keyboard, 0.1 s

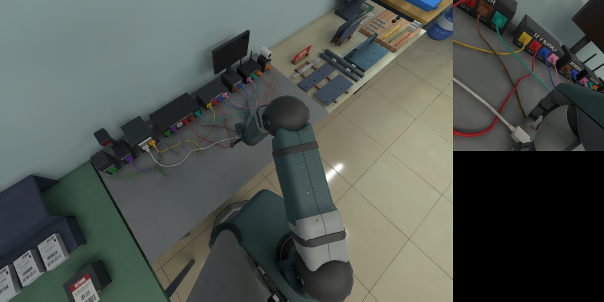R 69 885 435, 0 100 0, -22 0 98, 15, tips 15 25 125, 15 68 125, 6 43 75. Base. Head 48 69. Camera 903, 0 93 36, 100 0 0

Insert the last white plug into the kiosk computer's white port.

> f1 x1
